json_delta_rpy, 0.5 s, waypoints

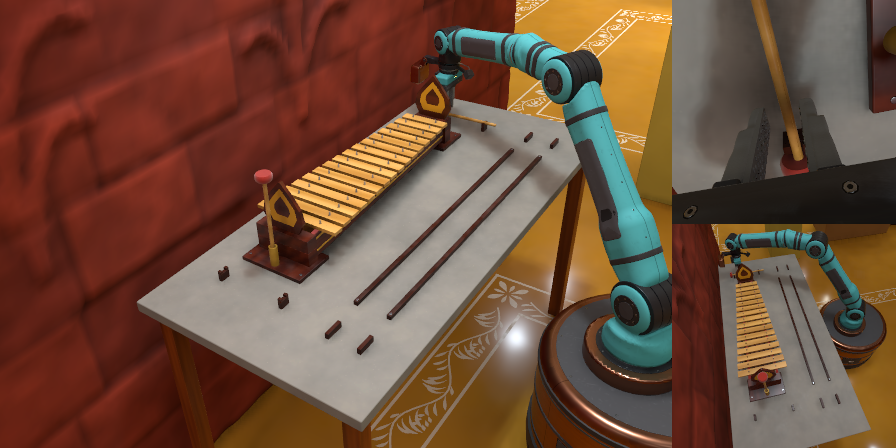R 539 -783 818, 0 0 -100, 50 86 0, 26. Base. Camera 643 1367 1800, 11 -82 -56, -99 -10 -5

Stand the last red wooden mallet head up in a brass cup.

{"arm": {"position": {"x": 1.1, "y": 0.0, "z": -27.1}}, "base": {"forward": 0.2, "left": 0.1, "turn_left": 0.0}}
